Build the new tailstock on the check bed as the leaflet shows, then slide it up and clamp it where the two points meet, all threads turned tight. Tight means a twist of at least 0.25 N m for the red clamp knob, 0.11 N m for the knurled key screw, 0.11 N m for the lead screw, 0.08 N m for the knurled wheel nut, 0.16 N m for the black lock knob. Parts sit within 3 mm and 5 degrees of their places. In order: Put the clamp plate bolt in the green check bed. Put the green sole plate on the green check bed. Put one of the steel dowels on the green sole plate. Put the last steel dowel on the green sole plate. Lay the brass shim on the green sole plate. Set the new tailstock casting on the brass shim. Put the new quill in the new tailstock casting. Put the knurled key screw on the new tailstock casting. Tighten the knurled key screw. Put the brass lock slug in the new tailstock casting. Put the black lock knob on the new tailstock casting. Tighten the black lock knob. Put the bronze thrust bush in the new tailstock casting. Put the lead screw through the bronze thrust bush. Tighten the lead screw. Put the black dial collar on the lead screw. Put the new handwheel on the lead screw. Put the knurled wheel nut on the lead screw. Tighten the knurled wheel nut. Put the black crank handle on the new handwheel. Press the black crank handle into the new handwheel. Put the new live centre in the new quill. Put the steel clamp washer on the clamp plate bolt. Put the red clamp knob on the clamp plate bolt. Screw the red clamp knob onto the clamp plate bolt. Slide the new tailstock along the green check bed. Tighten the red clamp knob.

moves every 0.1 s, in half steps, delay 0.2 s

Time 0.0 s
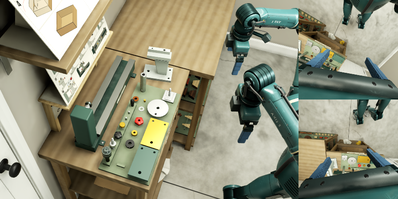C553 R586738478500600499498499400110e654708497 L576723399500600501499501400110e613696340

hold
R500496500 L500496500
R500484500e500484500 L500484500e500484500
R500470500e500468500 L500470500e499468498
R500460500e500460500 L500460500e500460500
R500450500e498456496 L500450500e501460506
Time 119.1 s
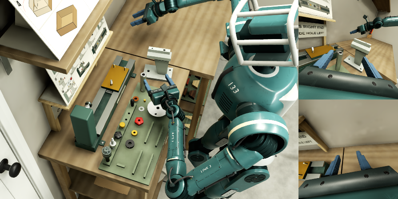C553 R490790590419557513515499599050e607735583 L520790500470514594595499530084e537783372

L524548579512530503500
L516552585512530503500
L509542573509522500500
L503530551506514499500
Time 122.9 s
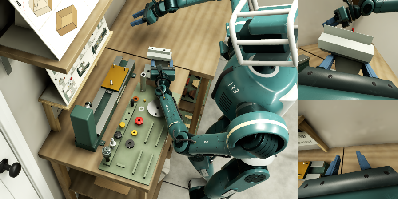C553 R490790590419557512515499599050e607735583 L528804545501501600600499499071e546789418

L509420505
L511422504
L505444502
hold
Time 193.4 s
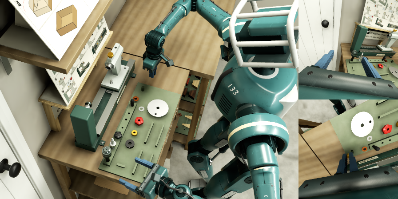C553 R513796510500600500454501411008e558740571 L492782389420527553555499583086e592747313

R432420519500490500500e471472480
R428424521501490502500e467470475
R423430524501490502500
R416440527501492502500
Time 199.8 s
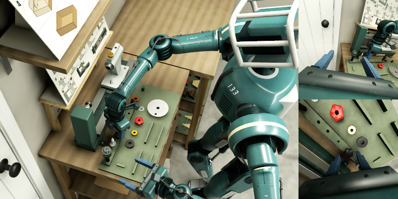C553 R479816445500600501565501424048e521750506 L492782389420527553555499583086e592747313

R502520499498498501500
R500520500
R501518502
R500516500
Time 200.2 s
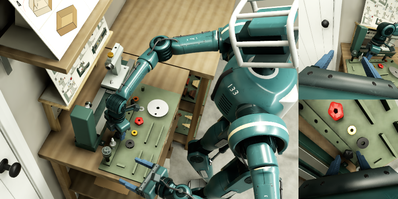C553 R479819445500600500566500425048e521751506 L492782389420527553555499583086e592747313

R500510500
hold
hold
R500500500500500500460
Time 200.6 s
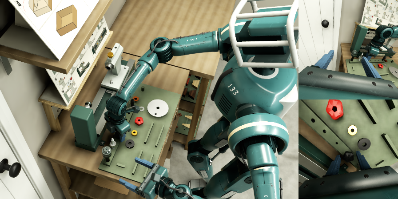C553 R479822445500600500566500425048e522753505 L492782389420527553555499583086e592747313

R500500500500500500460
R500500500500500500460
R500500500500500500466
hold
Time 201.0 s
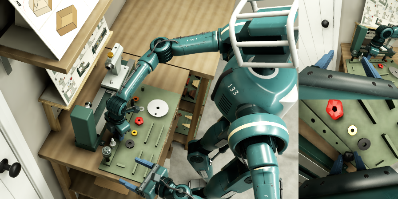C553 R479822445500600500566500425033e522753505 L492782389420527553555499583086e592747313

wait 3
R500488500
R500474500
R501462502
R500454504499498498500
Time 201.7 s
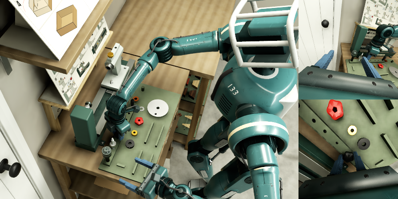C553 R479820445500600500566500425032e522752506 L492782389420527553555499583086e592747313

R502438523499486498500e493460529
R504426544500472500500
R507420560500464500500
R507422569499462498500
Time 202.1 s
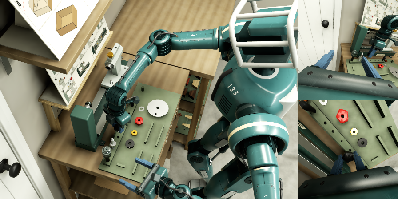C553 R479808448500600500571500430032e521747510 L492782389420527553555499583086e592747313

R505428575501460497500
R506430578502458499500
R507432580500456500500
R506434583500454500500
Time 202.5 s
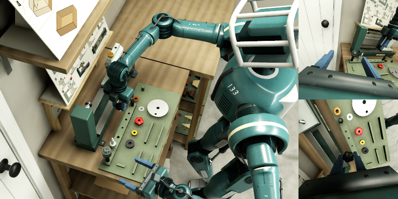C553 R481791464501600500589499454032e522738525 L492782389420526554555499583086e592747313

R506434583502454499500e530466561
R506436583502452499500e528462553
R504436582502450499500
R500436583500448500500
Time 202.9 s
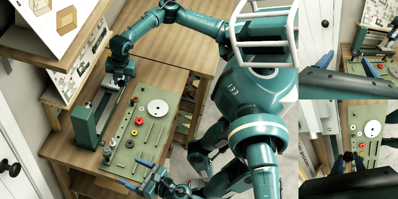C553 R482776482500600500599500488032e528731539 L492782389420527553555499583086e592747313

R495442588500446500500
R488450591502444499500
R478468593502448499500
R468482591500454500500
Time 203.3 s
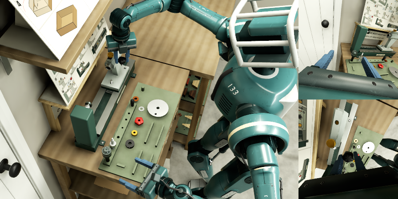C553 R481763501501600500596499528032e535726550 L492782389420526553555499583086e592747313

R470496575500472500500
R476504554
R486506528503498501500
hold
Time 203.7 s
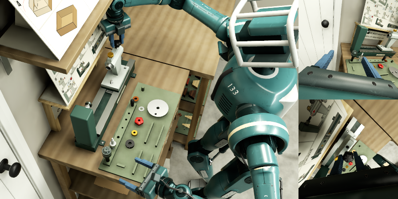C553 R476760519502600500585499553032e538725554 L492782389420527553555499583086e592747313

hold
hold
hold
R499504498
R499510498498498501500
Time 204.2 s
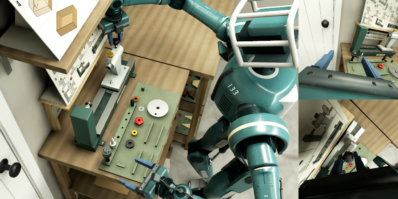C553 R474760522501600501585499553032e539725554 L492782389420527553555499583086e592747313

R500512500
R500510500e507498506
R499510498
R499510498501500502500
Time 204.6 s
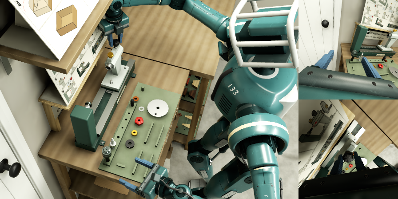C553 R474762521501600500584499554032e539726555 L492782389420527553555499583086e592747313

hold
R501502497
R501500497
hold
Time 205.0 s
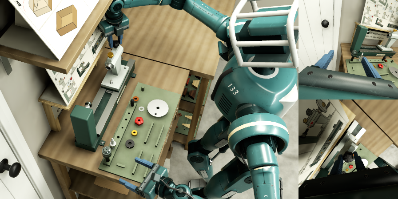C553 R474764522500600501584500554032e539726555 L492782389420527553555499583086e592747313

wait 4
R501500497500544500505
R501500497497590499500
R501500497497604499500
R501500497500604500500e500496500
R501500497500606500500
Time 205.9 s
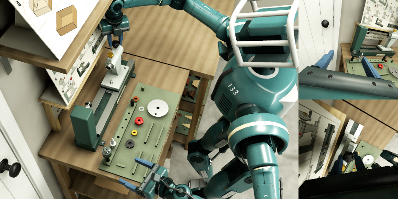C553 R474764522500600500597500523032e539726555 L492782389420527553555499583086e592747313

R501500497498606501500
R501500497498606501500
R501500497498606501500e500494500
R501500497498604501500
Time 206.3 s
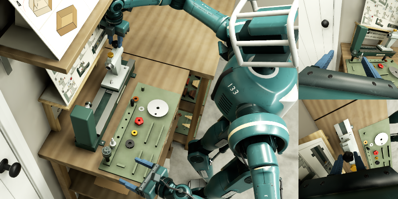C553 R474764522500600501584500446032e539726555 L492782389420527553555499583086e592747313

R501500497498604501500
R501500497497604499500
R501500497497606499500
R501500497498606501500e497496499
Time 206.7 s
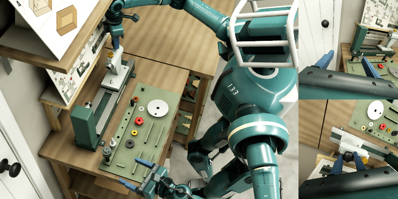C553 R474764522500600501519501402032e539725555 L492782389420527553555499583086e592747313

R501500497498604501500
R501500497498604501500
R501500497498606501500e497496499
R501500497498606501500
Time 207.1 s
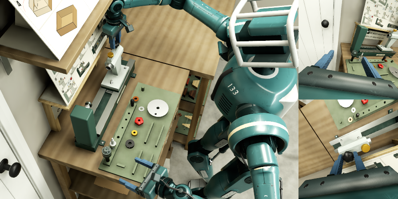C553 R474764522500600501443501418032e539725555 L492782389420527553555499583086e592747313

R501500497498606501500
R501500497498604501500
R501500497498604501500e500496500
R501500497498606501500
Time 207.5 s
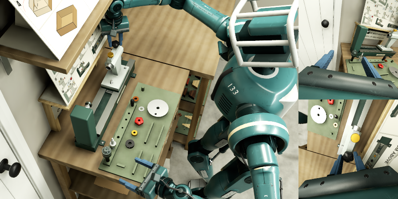C553 R474764522501600501401501485032e539725555 L492782389420527553555499583086e592747313

R501500497498598501500
R501500497498560501500
hold
hold
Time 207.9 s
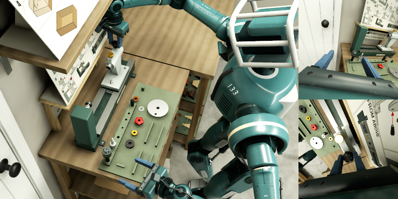C553 R474764522501600501419501559032e539725555 L492782389420527553555499583086e592747313

R501500497499500503500
hold
R501500497500500500500
hold
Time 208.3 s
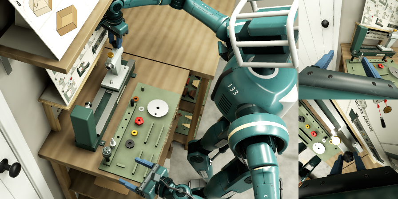C553 R474764522501600500425500566032e539725555 L492782389420527553555499583086e592747313

hold
R501500497500452500510
R501500497500406500508e500496500
R500500500500390500500
R499500503501390502500
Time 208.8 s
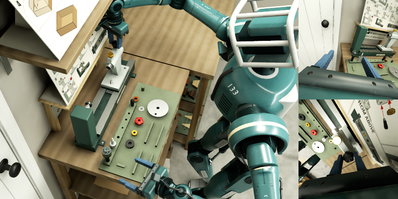C553 R474764521501600500417501555038e539725555 L492782389420527553555499583086e592747313

R499502503500392500500
R500498500500392500500e503496501
R499498498500390500500
R500498500500390500500
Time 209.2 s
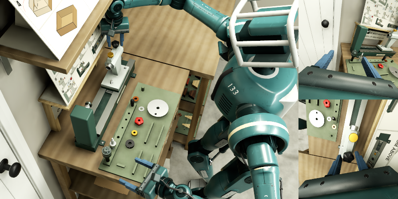C553 R474764521501600500403501475040e539726555 L492782389420527553555499583086e592747313

R500502500500392500500
R500502500501392502500e501500502
R500500500501390502500
R500498500500390500500
